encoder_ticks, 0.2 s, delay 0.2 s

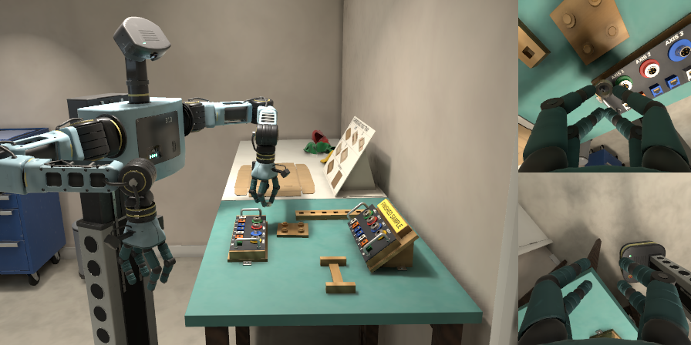R joints 102 93 -107 122 87 -87 -145, 364 -390 111, 0 0 -100, -99 11 0, 38, tips 18 -27 131, 19 27 131, -19 26 131, -19 -26 131. L joints 90 60 -98 126 -90 87 -36, 357 200 98, -10 3 -99, -21 -98 -1, 21, tips 19 18 131, 19 -19 131, -19 -6 131, -19 7 131. Torso joints 719. Base. Camera 951 -1045 561, -42 87 -26, 90 43 -3
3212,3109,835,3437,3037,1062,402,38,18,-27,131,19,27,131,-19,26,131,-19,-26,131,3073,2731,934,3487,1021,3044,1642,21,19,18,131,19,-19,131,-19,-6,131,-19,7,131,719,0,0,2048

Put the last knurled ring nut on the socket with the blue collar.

3215,3111,839,3438,3041,1057,401,38,18,-27,131,19,28,131,-19,27,131,-19,-26,131,3070,2493,951,3399,1049,2987,2263,6,19,15,130,19,-15,130,-19,-3,129,-19,4,129,716,0,0,2048
